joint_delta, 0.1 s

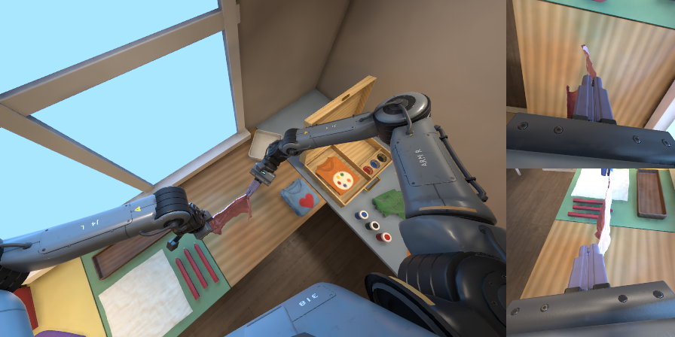R joints 83 41 -127 93 -18 43 -151, 389 -90 281, -36 77 -53, 87 48 12, 2. L joints 87 29 -112 120 -71 -14 103, 339 117 288, 0 0 -100, 97 23 0, 2. Torso joints 636. Base. Head -25 67. Camera 213 -24 966, 36 -17 -92, -42 -91 0

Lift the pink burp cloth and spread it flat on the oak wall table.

R505501500490495500504498 L501489506476499512489498 B500500500
